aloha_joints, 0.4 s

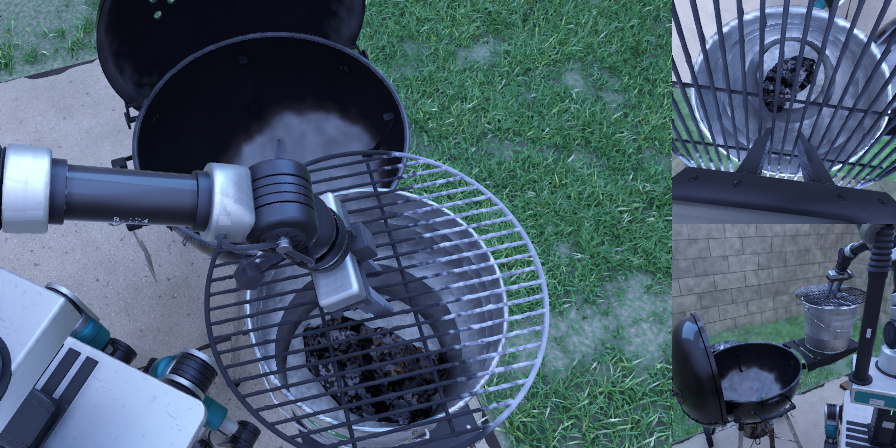R joints -20 19 13 93 -3 45 -5, 528 318 1069, 32 25 -91, -62 78 0, 44. Torso joints 152. Camera 625 -29 1858, -21 46 -87, 91 42 1
[-0.351, 0.329, 0.232, 1.622, -0.045, 0.777, -0.091, 0.35, 0.152]

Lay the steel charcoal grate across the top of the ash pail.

[-0.342, 0.335, 0.237, 1.635, -0.033, 0.757, -0.105, 0.27, 0.152]
